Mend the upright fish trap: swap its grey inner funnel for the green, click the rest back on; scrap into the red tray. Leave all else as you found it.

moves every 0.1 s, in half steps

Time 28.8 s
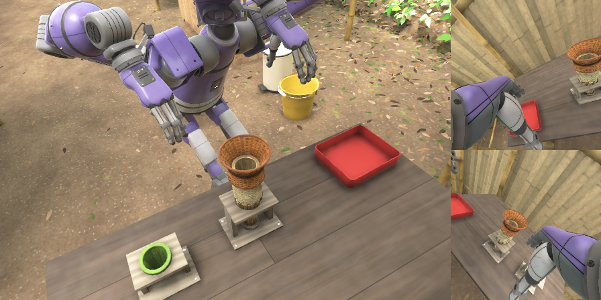C545 R456607381500600500566500425096t515488623i521606624m504606625r487607622e382578442 L529606422500600500434500575096t515512623i521394624m504394625r487393622e572574486

hold
B500498498
B500492493
B501484486
B501476480
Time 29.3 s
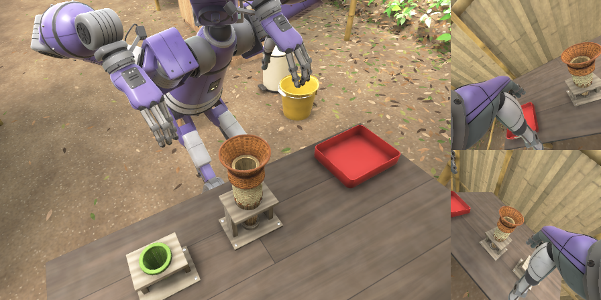C545 R452607380500600500565500424096t515488623i521606624m504606625r487607622e378578441 L525606419500600500436500577096t515512623i521394624m504394625r487393622e569574481

B501471476
B501468473
B501469473
B501473476
B501477480
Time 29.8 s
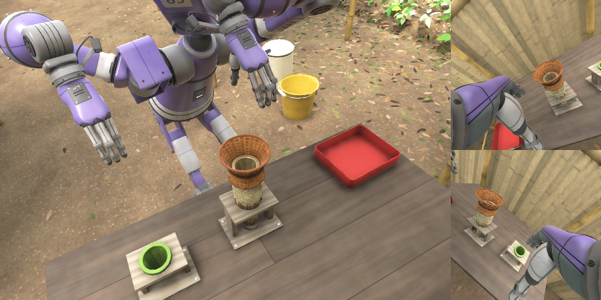C545 R427607370500600500557500418096t515488623i521606624m504606625r487607622e360578440 L503606403500600500443500582096t515512623i521394624m504394625r487393622e554574461

B500484485
B500492493
hold
hold
hold
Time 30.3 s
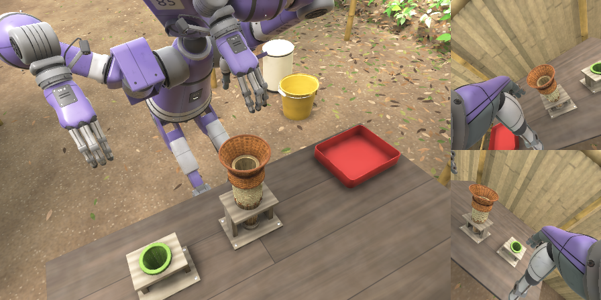C545 R420607369500600500555500416096t515488623i521606624m504606625r487607622e355578440 L498606399500600500445500584096t515512623i521394624m504394625r487393622e549574456

hold
hold
hold
hold
R504504499503498494500t500505501i500495501m500495500r500495500 L507502495497502506500
R507510495508498489500 L512506490492504513500
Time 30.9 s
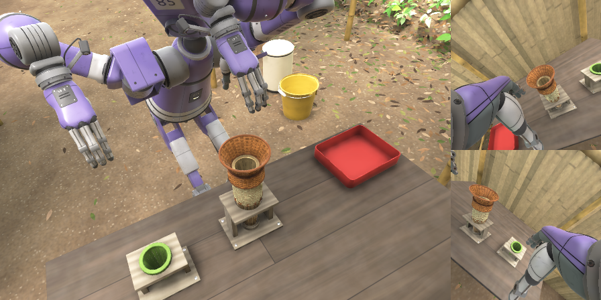C545 R420607369501600500555500416096t515488623i521605624m504606625r487606622e355579439 L498606399500600500446500584096t515512623i521394624m504394625r487393622e550575456

R514516490513498482500t500504501i500495501m500495500r500495500 L521508483488508520500
R518522489516496476500t500505501i500497501m500499500r500497500 L528510478486510524500
R518524487517494474500t500518503i500491502m500496501 L531512475483512528500
R518524487517494474500t500503501i500499500m500499500 L529514475485512530500
R520526487519496473500t500512501i500494501m500495500 L529514475484512532500
